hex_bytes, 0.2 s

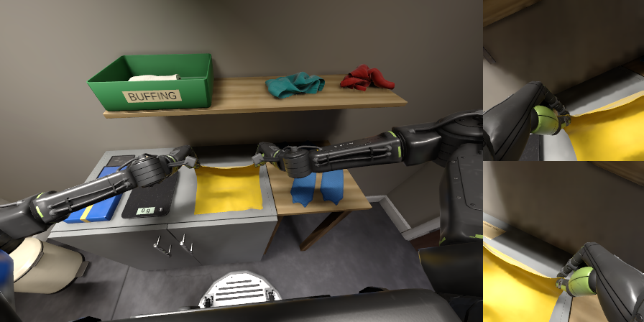R 57 467 411, -33 92 19, -10 -24 97, 0, tips 12 38 125, 17 50 125, 6 45 63, -10 43 56, -22 42 51. L -170 467 400, 29 92 26, 8 25 -96, 0, tips 14 -42 124, 16 -53 126, 6 -45 63, -10 -43 56, -22 -42 51. Base. Camera 1381, 0 75 67, 100 0 0

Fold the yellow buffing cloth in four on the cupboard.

7A78B090678E8097F2FFF8008008008008008008008008008008008008008008007A875390B86280F82EFFF800800800800800800800800800800800800800800800800800800
